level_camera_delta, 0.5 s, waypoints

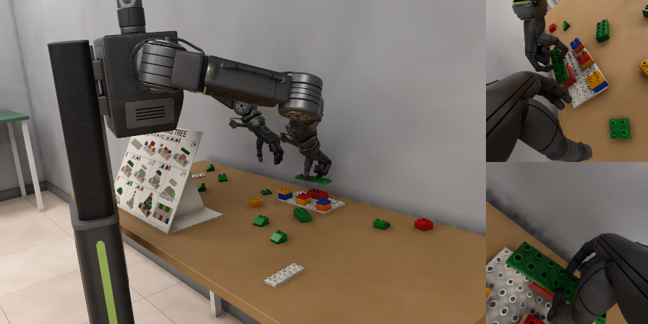R 187 439 1390, -15 99 2, 77 10 63, 17, tips 14 18 92, 15 57 92, 6 38 53, -8 36 47, -18 35 42. L 56 395 1515, 1 100 0, -75 0 66, 56, tips 13 -5 105, 20 -74 105, 5 -74 105, -8 -34 56, -17 -33 50. Base. Camera 506, -2 25 97, 100 8 0

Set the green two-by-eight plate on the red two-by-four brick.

R504521504500501500485t499511495i502487494m500500500r500499500l500500500 L500500500t500500500i500501500m500500500r499500500l499500500 B500500500
